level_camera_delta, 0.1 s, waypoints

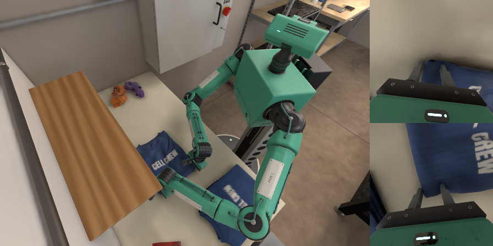R 96 974 386, -16 99 -2, -62 -8 78, 46. L -74 977 249, -17 99 -1, -61 -10 79, 47. Base. Camera 1776, 4 81 58, 100 -5 0

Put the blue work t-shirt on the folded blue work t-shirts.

R499501502499500500484 L497501502499500500484 B500500500
